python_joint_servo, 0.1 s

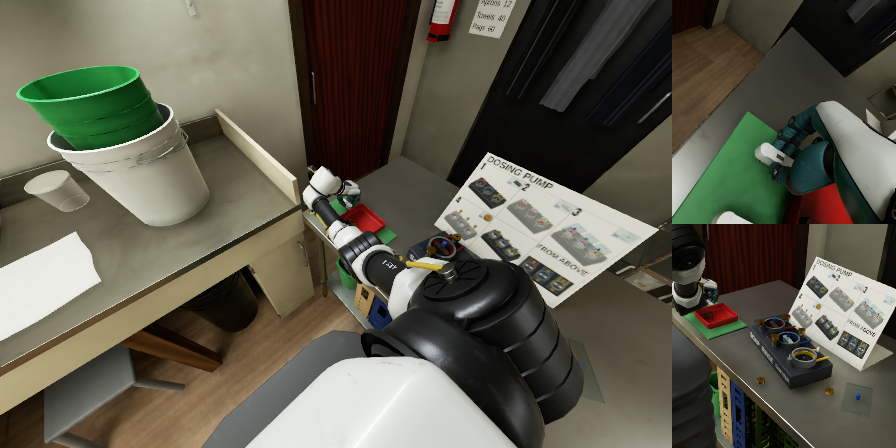R joints 36 17 48 -28 -78 84, 526 -510 36, 0 -8 -100, 3 -100 8, 13, tips 15 32 124, 23 60 125, 6 60 125, -10 40 65, -21 40 59. Torso joints 444. Base. Head -40 50. Camera 52 -54 682, 49 -41 -77, -64 -77 0
arm.servo_j([0.623, 0.293, 0.846, -0.491, -1.364, 1.460])
arm.gripper.move(0.013)
arm.move_thumb(0.015, 0.032, 0.124)
arm.move_index(0.023, 0.060, 0.125)
arm.move_middle(0.006, 0.060, 0.125)
arm.move_ring(-0.010, 0.040, 0.065)
arm.move_little(-0.021, 0.040, 0.059)
torso.move(0.444)
base.move(0.000, 0.000, 0.000)
head.move(-0.698, 0.872)

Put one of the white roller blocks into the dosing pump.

arm.servo_j([0.621, 0.293, 0.850, -0.491, -1.367, 1.459])
arm.gripper.move(0.000)
arm.move_thumb(0.017, 0.051, 0.117)
arm.move_index(0.022, 0.051, 0.122)
arm.move_middle(0.006, 0.051, 0.121)
arm.move_ring(-0.010, 0.040, 0.063)
arm.move_little(-0.021, 0.040, 0.057)
